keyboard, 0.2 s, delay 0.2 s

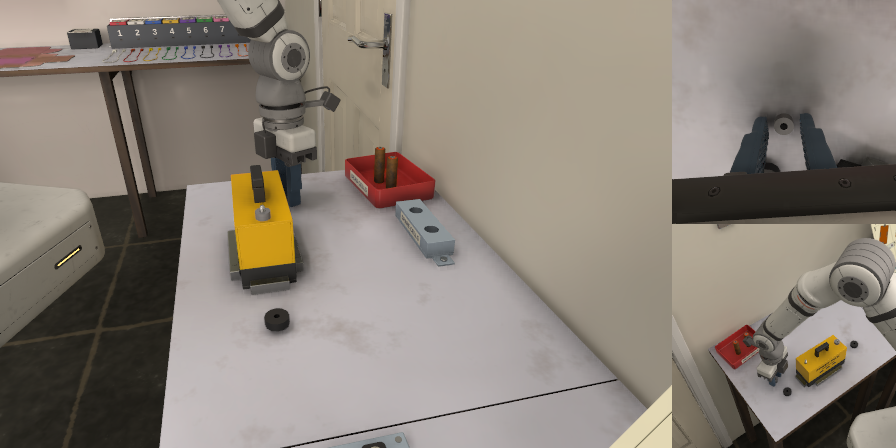R -84 346 726, 0 100 -1, 62 0 -78, 29. Base. Camera 1182, 0 49 87, 100 1 0

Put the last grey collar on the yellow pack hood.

> q1 x29
